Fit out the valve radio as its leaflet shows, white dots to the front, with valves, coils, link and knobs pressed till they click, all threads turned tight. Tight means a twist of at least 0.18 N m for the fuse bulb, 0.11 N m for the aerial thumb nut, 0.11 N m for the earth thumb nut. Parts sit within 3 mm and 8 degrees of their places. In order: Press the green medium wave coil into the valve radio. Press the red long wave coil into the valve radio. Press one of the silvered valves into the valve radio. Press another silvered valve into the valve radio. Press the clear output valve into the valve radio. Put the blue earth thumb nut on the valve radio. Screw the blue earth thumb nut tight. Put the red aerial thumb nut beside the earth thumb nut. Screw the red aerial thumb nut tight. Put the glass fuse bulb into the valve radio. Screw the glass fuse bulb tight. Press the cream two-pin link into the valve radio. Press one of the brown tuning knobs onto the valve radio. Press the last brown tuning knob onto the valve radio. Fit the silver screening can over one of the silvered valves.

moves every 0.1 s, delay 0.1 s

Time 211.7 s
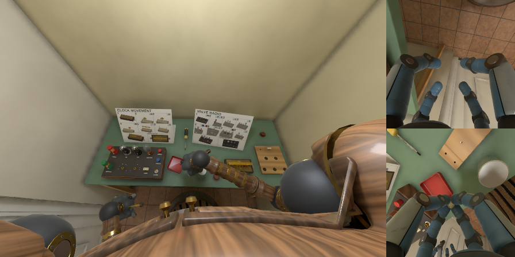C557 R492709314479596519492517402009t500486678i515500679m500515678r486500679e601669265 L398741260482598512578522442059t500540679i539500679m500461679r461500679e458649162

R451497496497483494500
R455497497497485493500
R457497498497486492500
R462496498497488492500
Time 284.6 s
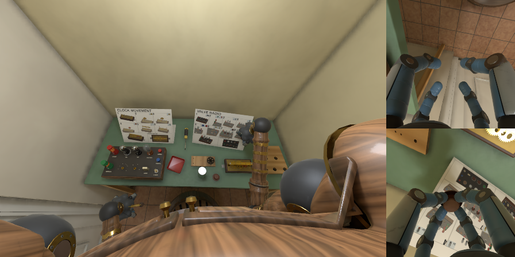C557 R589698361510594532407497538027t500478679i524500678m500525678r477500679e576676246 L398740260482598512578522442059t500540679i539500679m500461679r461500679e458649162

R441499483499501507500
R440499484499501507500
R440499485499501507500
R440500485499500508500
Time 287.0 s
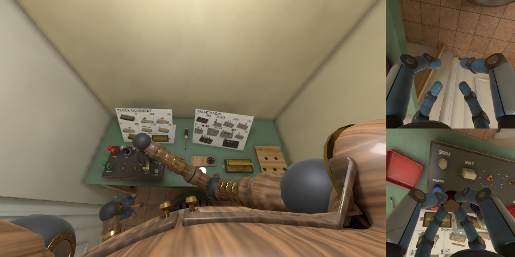C557 R431703323488599507417486555027t500478678i524500678m500525678r478500678e531672275 L398741260482598512578522442059t500540679i539500679m500461679r461500679e459649162

R443509483495501492500
R447509485496501494500t499515491i478501488m499477487r523499487
R456510487498500497500
R469510491499500500500
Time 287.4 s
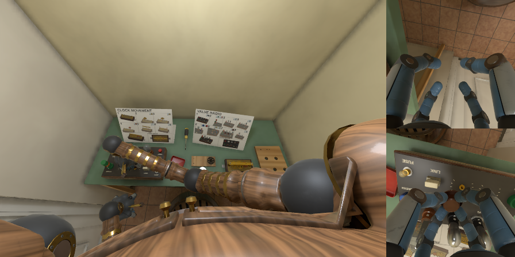C557 R407708316500600501417500556027t500478678i524500678m500525678r478500678e506660282 L399741260482598512578522442059t500540679i539500679m500461679r461500679e459649161

R486510495
R499509499
R503507500t499514492i480501489m499479488r521500488
R502504500t499510495i485501492m499484492r516500492
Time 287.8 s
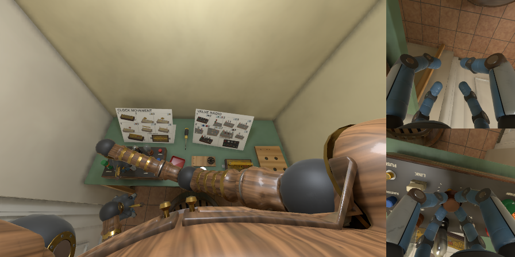C557 R401712314501600500417500557027t500478678i524501678m500525678r477500678e499656283 L399740260482598512578522442059t500540679i539500679m500461679r461500679e459649161

Rt499510495
Rt499511495
Rt499511495
hold
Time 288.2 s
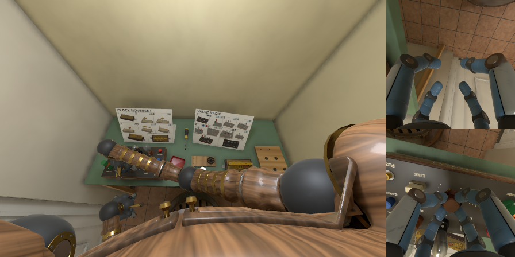C557 R401713314500600500417500556027t500478679i524501678m499525678r477500679e500656283 L399741260482598512578522442059t500540679i539500679m500461679r461500679e459649161

hold
hold
R503499499
hold
hold
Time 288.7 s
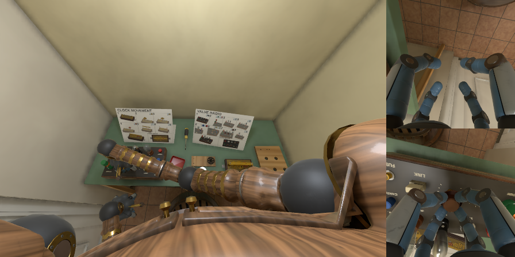C557 R401713314500600500417500556027t500478679i524501678m499525678r477500679e500656283 L399741260482598512578522442059t500540679i539500679m500461679r461500679e459649161

R502499500
hold
hold
R501504499500500499500
R502510499500500498500
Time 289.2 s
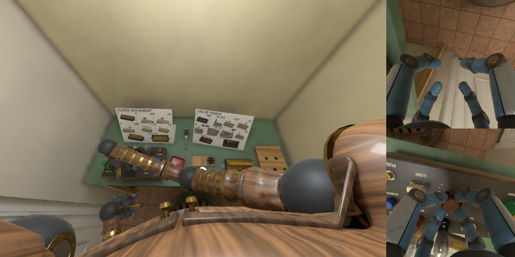C557 R402713315500600500417500556027t500478679i524501678m499525678r477500679e500656283 L399741260482598512578522442059t500540679i539500679m500461679r461500679e459649161

R502512499
R501508499
R501506499
R501507499t499511494i485500493m501484492
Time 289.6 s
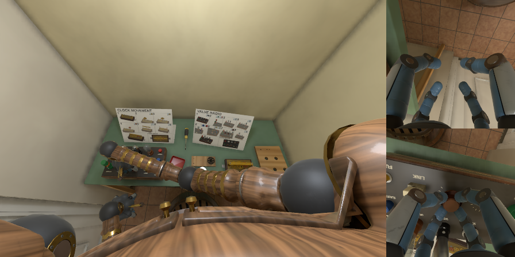C557 R402718315502600500417502556027t500478679i524501678m499525678r477500679e500656283 L399741260482598512578522442059t500540679i539500679m500461679r461500679e459649161

R502506499
R502503499500500500500t499512493i484500492m500483491r518501491
Rt499511494i485500492m499484492r516500492
R501499500t499511494
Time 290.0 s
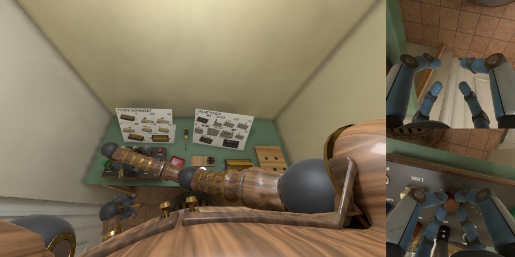C557 R402720314502600500417502556027t500478678i525500679m500525678r478500679e500656283 L399741260482598512578522442059t500540679i539500679m500461679r461500679e459649162

Rt499511495i485501492
R501503499
R501509499
R501511500t499511494
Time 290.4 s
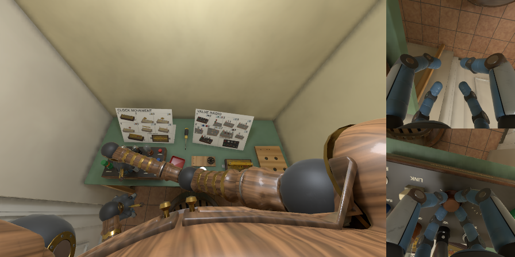C557 R402722314502600500417502556027t500478679i525500678m500525678r477500679e500656283 L399741260482598512578522442059t500540679i539500679m500461679r461500679e459649162

R501510500
R502511499t499513493i483501491m500482491r519501490
Rt500515492i480500489m500480489r521501488
R502507500t500516491i478500488m500478488r524500486
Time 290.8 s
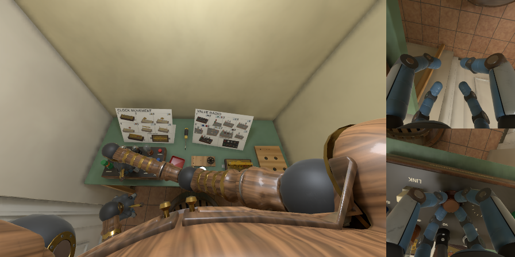C557 R401723315502600500417501556027t500477678i524500678m500524678r477500679e499656283 L398741260482598512578522442059t500540679i539500679m500461679r461500679e458649162

R502502500
R502499500
R502497500r523500487
R502496499
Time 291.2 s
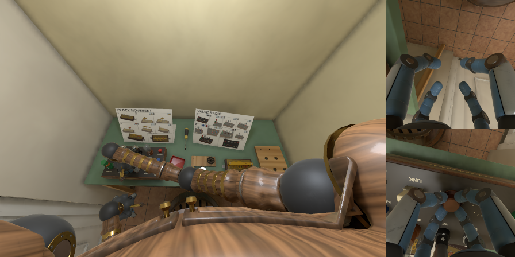C557 R402722314502600500417502556027t500478678i524500678m500524678r478500678e500656283 L399741260482598512578522442059t500540679i539500679m500461679r461500679e459649162

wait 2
R501497500t500511495i484500492m500484492r517500491
Rt500503499i495500498m500495498r505500498
Rt500499500i501500500m500501500r499500500
Rm500501500r499500500
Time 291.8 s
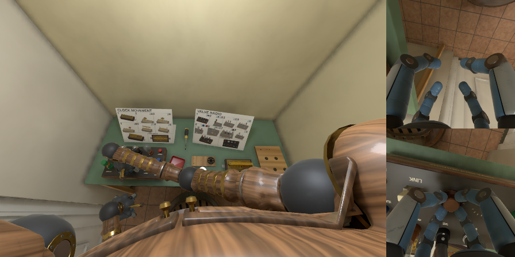C557 R402722314502600500417502556029t500477679i525500679m500525679r477500679e500656283 L399740260482598512578522442059t500540679i539500679m500461679r461500679e459649161

Rt500498499i501500499m500502499r498500499
Rt500498499i502500499m500502499r498500499
R501499499t500494500i505500500m500506500r493500500
Rt500494500i507500500
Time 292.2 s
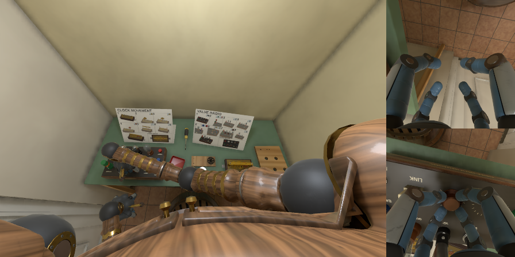C557 R402722315502600500417502556034t500474678i528500678m500528678r475500678e500656283 L399741260482598512578522442059t500540679i539500679m500461679r461500679e459649161

Ri504500501m500503501
Rt500498500i501500500
R501497499r499500500
R501490499i499500500r499500500
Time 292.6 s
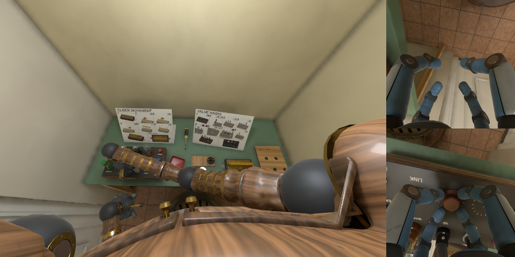C557 R402722315502600500417502556043t500469678i533500679m500532679r469500679e500656283 L399741260482598512578522442059t500540679i539500679m500461679r461500679e459649161

R504481499500500501500
R516473499501500504500
R528472499503500507500
R537479499505500510500
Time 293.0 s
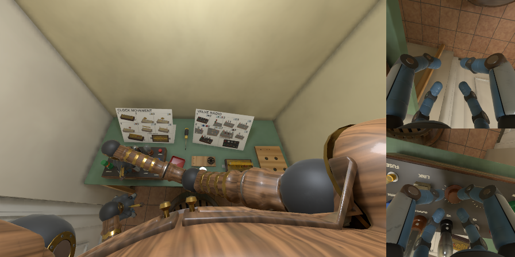C557 R407713315497600501417497556043t500469678i532500679m500532679r468500679e504659282 L399741260482598512578521442059t500540679i539500679m500461679r461500679e460649161

R541487499506500513500
R544492499506501514500
R547494498506501513500
R550496498506501511500
